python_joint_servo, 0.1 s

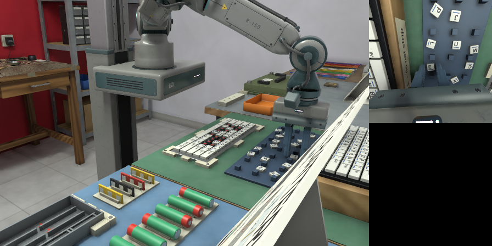R joints -126 -72 -126 74 -60 63 97, 626 -271 23, 0 1 -100, -100 0 0, 24. Torso joints 524. Base. Camera 712 -971 324, -45 83 -33, 88 48 1
arm.servo_j([-2.202, -1.264, -2.195, 1.292, -1.044, 1.096, 1.698])
arm.gripper.move(0.024)
torso.move(0.524)
base.move(0.000, 0.000, 0.000)

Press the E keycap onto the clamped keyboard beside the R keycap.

arm.servo_j([-2.203, -1.264, -2.195, 1.291, -1.043, 1.096, 1.698])
arm.gripper.move(0.020)
